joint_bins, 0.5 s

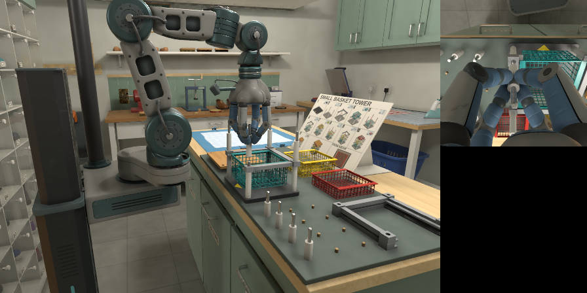R joints 74 -63 -23 125 1 77 -49, 322 -204 205, 1 0 -100, 80 60 0, 10, tips 0 -15 157, 15 0 157, 0 13 157, -14 0 157. Torso joints 587. Base. Camera -86 -868 391, 42 87 -26, 90 -43 -1

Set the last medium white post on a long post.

132 131 128 140 115 111 132 0 128 128 128 128 128 128 128 128 128 128 128 128 128 128 128 128
